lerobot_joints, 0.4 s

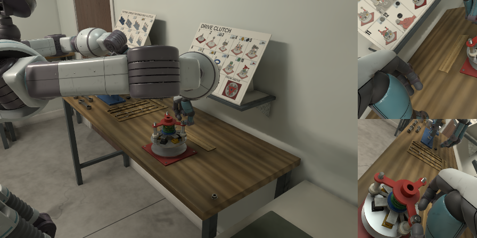R joints -43 118 51 105 132 -49 -64, 637 -278 149, 1 -1 -100, 11 99 -1, 16, tips 24 32 133, 26 82 135, 9 54 93. L joints 101 47 -76 123 61 -72 45, 641 50 206, 0 1 -100, -85 52 0, 44, tips 22 -26 153, 33 -90 155, 9 -90 155. Torso joints 491. Base. Camera -63 -1185 702, 54 73 -42, 80 -60 0
{"right_j1.pos": -42.7, "right_j2.pos": 117.9, "right_j3.pos": 50.8, "right_j4.pos": 105.0, "right_j5.pos": 131.6, "right_j6.pos": -49.4, "right_j7.pos": -63.5, "right_grip.pos": 14, "right_thumb_x.pos": 23.9, "right_thumb_y.pos": 31.5, "right_thumb_z.pos": 132.9, "right_index_x.pos": 25.7, "right_index_y.pos": 82.3, "right_index_z.pos": 134.9, "right_middle_x.pos": 8.6, "right_middle_y.pos": 54.2, "right_middle_z.pos": 92.8, "left_j1.pos": 101.1, "left_j2.pos": 47.0, "left_j3.pos": -76.4, "left_j4.pos": 122.7, "left_j5.pos": 61.5, "left_j6.pos": -72.3, "left_j7.pos": 44.9, "left_grip.pos": 37, "left_thumb_x.pos": 21.6, "left_thumb_y.pos": -26.2, "left_thumb_z.pos": 153.2, "left_index_x.pos": 33.3, "left_index_y.pos": -90.1, "left_index_z.pos": 154.6, "left_middle_x.pos": 8.5, "left_middle_y.pos": -90.3, "left_middle_z.pos": 154.6, "t1.pos": 491.3, "forward.pos": 0.0, "left.pos": 0.0, "turn_left.pos": 0.0}

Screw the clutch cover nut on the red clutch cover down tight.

{"right_j1.pos": -44.7, "right_j2.pos": 119.2, "right_j3.pos": 52.6, "right_j4.pos": 102.6, "right_j5.pos": 134.4, "right_j6.pos": -53.7, "right_j7.pos": -70.3, "right_grip.pos": 11, "right_thumb_x.pos": 24.0, "right_thumb_y.pos": 33.6, "right_thumb_z.pos": 132.7, "right_index_x.pos": 25.7, "right_index_y.pos": 83.0, "right_index_z.pos": 135.0, "right_middle_x.pos": 8.6, "right_middle_y.pos": 54.2, "right_middle_z.pos": 93.4, "left_j1.pos": 101.1, "left_j2.pos": 47.0, "left_j3.pos": -76.4, "left_j4.pos": 122.6, "left_j5.pos": 61.5, "left_j6.pos": -72.2, "left_j7.pos": 44.9, "left_grip.pos": 37, "left_thumb_x.pos": 21.8, "left_thumb_y.pos": -26.3, "left_thumb_z.pos": 153.3, "left_index_x.pos": 33.3, "left_index_y.pos": -89.3, "left_index_z.pos": 154.6, "left_middle_x.pos": 8.5, "left_middle_y.pos": -90.4, "left_middle_z.pos": 154.6, "t1.pos": 491.3, "forward.pos": 0.0, "left.pos": 0.0, "turn_left.pos": 0.0}
